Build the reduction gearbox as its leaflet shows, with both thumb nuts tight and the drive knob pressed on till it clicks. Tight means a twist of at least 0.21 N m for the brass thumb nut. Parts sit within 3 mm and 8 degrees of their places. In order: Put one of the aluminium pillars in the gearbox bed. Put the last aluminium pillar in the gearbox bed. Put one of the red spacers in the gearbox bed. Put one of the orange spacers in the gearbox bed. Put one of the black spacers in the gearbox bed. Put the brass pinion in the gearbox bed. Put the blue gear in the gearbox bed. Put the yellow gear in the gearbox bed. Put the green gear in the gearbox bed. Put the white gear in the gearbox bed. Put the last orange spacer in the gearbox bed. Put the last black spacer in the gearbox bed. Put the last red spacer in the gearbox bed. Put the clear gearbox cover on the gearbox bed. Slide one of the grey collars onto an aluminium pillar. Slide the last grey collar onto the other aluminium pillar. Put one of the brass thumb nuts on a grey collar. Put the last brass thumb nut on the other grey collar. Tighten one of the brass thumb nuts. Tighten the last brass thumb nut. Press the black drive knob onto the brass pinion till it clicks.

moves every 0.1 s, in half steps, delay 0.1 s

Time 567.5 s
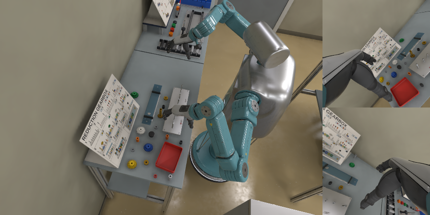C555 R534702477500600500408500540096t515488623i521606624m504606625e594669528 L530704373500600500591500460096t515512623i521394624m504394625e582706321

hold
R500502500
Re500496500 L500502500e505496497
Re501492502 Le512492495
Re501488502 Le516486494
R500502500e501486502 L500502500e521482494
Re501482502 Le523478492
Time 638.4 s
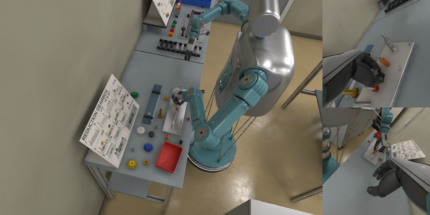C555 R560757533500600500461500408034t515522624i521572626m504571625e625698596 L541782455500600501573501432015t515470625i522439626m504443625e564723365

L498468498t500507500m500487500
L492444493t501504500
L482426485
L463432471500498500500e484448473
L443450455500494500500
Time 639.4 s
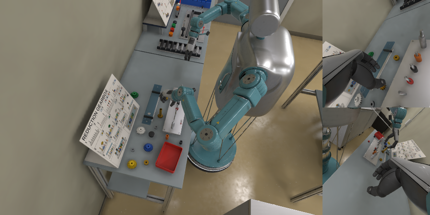C555 R560757533500600500461500408034t515522624i521572626m504571625e625698596 L522765440500600500577500436035t515478625i522429626m504429625e562707355

L465502471500498500500
L482502485500498500500
hold
hold
hold
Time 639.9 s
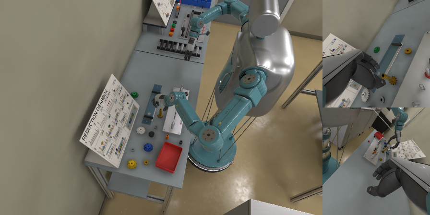C555 R560757533500600500461500408034t515522624i521572626m504571625e625698596 L513766433500600500579500439035t515478625i522429626m504429625e563705353

hold
L502520502t500495500i499504500m500503500
L502540502t500493500i499506500m500505500
L500548500t500493500i500506500m500505500
L500542500t500494500i500507500m500505500
L500528500t500495500i500507500m500505500
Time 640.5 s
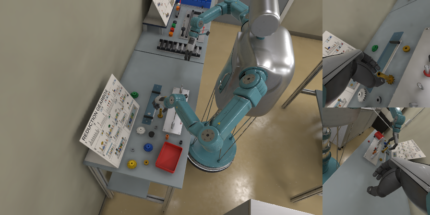C555 R560757533500600500461500408034t515522624i521572626m504571625e625698596 L513772433500600500579500439024t515473625i521434626m504433625e563708354

L500512500t500495500i500507500m500505500
L500504500t500494500i500507500m500505500
Lt499494500i500507500m500505500
Lt500499499i500502499m500505500
Lt500500499m500505500
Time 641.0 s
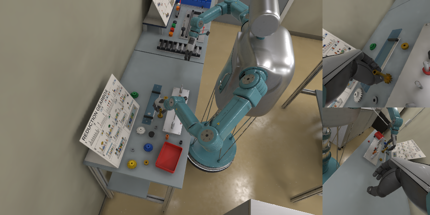C555 R560757533500600500461500408034t515522624i521572626m504571625e625698596 L513776433500600500579500439011t515467625i521442627m504440625e564710355

Lm500505500
Lm500506499
Lt500494499i500504499m500500499
Lt501490498i499506499m500500499
Li499506498
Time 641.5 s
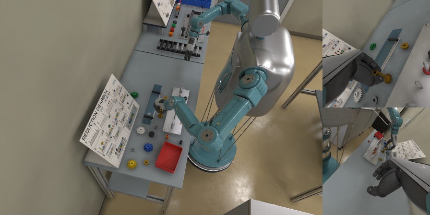C555 R560757533500600500461500408034t515522624i521572626m504571625e625698596 L513776433500600500579500439010t515468625i521442626m504445626e564710355

L500498500m500502499
L500484500i500507498m500503499
L502466498i500506498
L515444495500504500500
L532432489500510500500e510456471
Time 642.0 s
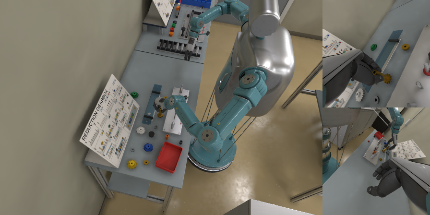C555 R560757533500600500461500408034t515522624i521572626m504571625e625698596 L513773433500600500579500439008t515466625i521443626m504444625e564708354

L553432480500518500500t501491497i499507498
L572442474500526498500t501490497
L578450474500528498500t501489496i499508497m500503498
L570460476502526498500t501490497
L549484483502518498500
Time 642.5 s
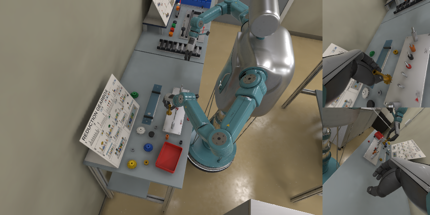C555 R560757533500600500461500408034t515522624i521572626m504571625e625698596 L528757428499600499567500426007t515466624i521443626m504444625e571696343

L527506492500510500500
L512512497
L502506500
L500500500500500498500
hold
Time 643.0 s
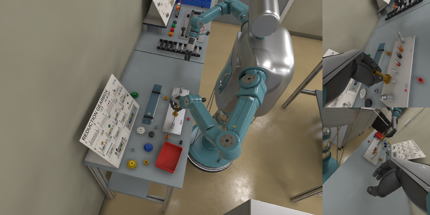C555 R560757533500600500461500408034t515522624i521572626m504571625e625698596 L535756425499600500560500420007t514466624i521443625m504445625e576693340

hold
L500506500504500501500
L500510500506500501500
L500510500
L500508500
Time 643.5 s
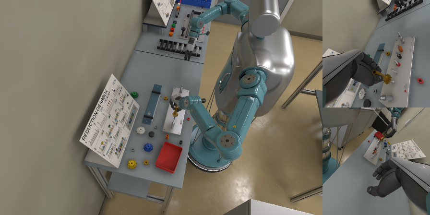C555 R560757533500600500461500408034t515522624i521572626m504571625e625698596 L535757425500600502560502420007t514466624i521443625m504445625e577693340

L500506500
L500506500
L500508500
L500508500
hold
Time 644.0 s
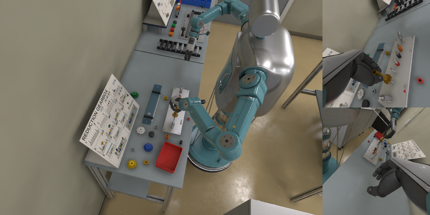C555 R560757533500600500461500408034t515522624i521572626m504571625e625698596 L535759425500600502560502420007t514466624i521443625m504445625e576694340

hold
hold
L502514500
L502528502500500502500
L504544501
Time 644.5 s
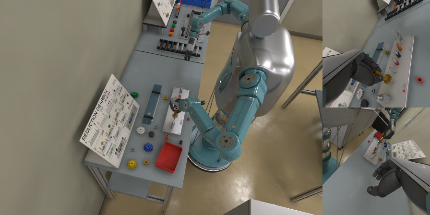C555 R560757533500600500461500408034t515522624i521572626m504571625e625698596 L535762425500600502560502420007t514466624i521443625m504445625e576694340

L504552499499500504500
L504542499
L502526500
L502512500
hold
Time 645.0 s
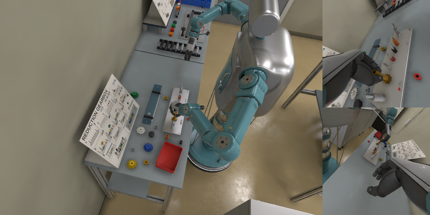C555 R560757533500600500461500408034t515522624i521572626m504571625e625698596 L535772425498600502560503420007t514466624i521443625m504444625e576699341

Lt503490497m501503499
hold
Lt503492498i500506498m500502499
Lt501497499i500502499m500501499
Lt500501500i500499500m499500500
Lt500502500m500499500
L500498500t500502500i500498500m500498500
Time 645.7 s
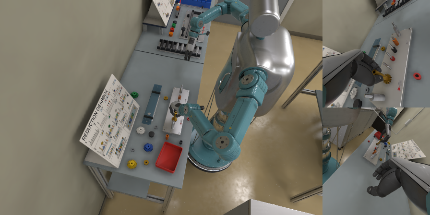C555 R560757533500600500461500408034t515522624i521572626m504571625e625698596 L536772425498600502560503420009t514466624i521442626m504443625e576699341

Lt500503500i500498500m500498500
L500494500t500505500i500493500m500493500
L500480500t500510500i500489500m500488499
L497462497t501514500i500485500m501483499
L489440486t501514500i500485500m501484500
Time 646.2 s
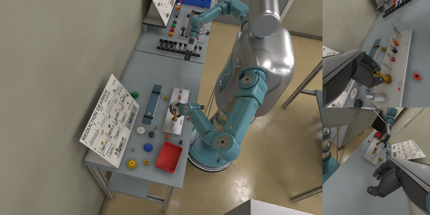C555 R560757533500600500461500408034t515522624i521572626m504571625e625698596 L536770425498600502560503420021t514472624i521435626m503436625e576698341

L475434471500498500500
L456466448500492498500m500496501
L439506430500484498500m500499500
L433530421500482498500
L433536419500484498500
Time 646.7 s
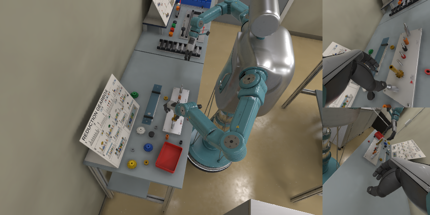C555 R560757533500600500461500408034t515522624i521572626m504571625e625698596 L527760415498600502565502424050t515486624i521421626m504421625e580690338

L433538419500484498500
L433538419498484500500
L433538419498484500500
L435536420498484500500
L436534424498484498500e480512513
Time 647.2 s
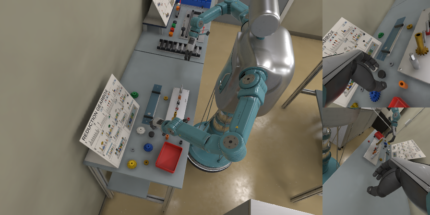C555 R560757533500600500461500408034t515522624i521572626m504571625e625698596 L509770394500600501575501434050t515486624i521421626m504421625e579692338

L444534431498484498500
L460534451
L480536476
L492522492
hold
